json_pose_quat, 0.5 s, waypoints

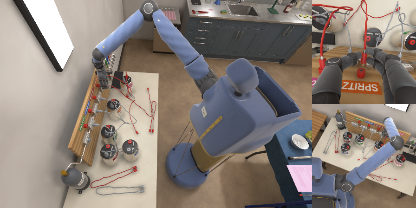R 738 -634 404, -4 1 -100, 28 96 0, 9, tips 0 -17 176, 15 13 178, -15 17 178. Base. Camera 657 349 1460, -21 -53 -82, -95 29 6
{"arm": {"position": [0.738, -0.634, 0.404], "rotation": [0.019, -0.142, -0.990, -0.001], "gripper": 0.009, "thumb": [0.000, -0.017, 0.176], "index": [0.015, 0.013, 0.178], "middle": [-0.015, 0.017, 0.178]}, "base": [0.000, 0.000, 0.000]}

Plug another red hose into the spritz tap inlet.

{"arm": {"rotation": [0.018, -0.142, -0.990, -0.001], "gripper": 0.000, "thumb": [0.000, 0.008, 0.164], "index": [0.015, -0.006, 0.169], "middle": [-0.015, -0.003, 0.169]}}
